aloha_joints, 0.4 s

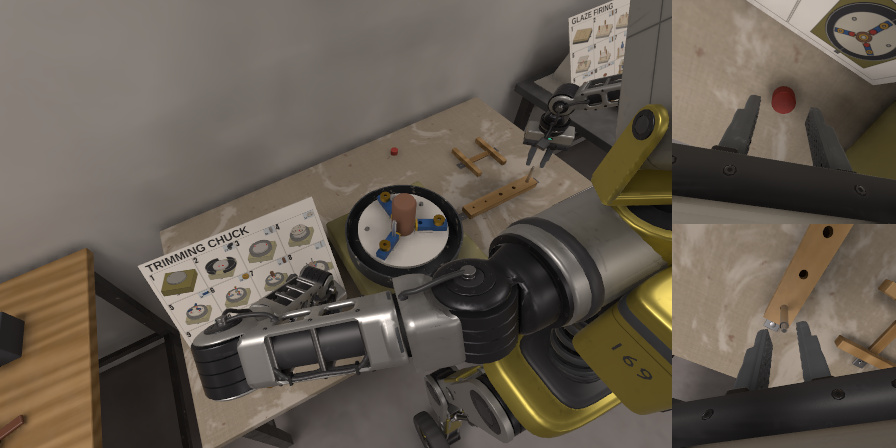R joints 79 62 -112 87 -94 58 -105, 427 -383 108, 0 0 -100, 74 68 0, 26. L joints 67 72 -117 108 -118 48 64, 298 356 45, 0 0 -100, 27 -96 0, 46. Torso joints 472. Base. Camera -45 386 895, 57 -16 -80, -42 -90 -12
[1.172, 1.253, -2.040, 1.881, -2.057, 0.830, 1.120, 0.42, 1.385, 1.087, -1.957, 1.525, -1.645, 1.018, -1.835, 0.23, 0.472, 0.000, 0.000, 0.000]

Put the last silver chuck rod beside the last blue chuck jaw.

[1.172, 1.253, -2.040, 1.881, -2.057, 0.830, 1.120, 0.42, 1.296, 1.026, -1.962, 1.433, -1.646, 0.934, -1.850, 0.23, 0.472, 0.000, 0.000, 0.000]
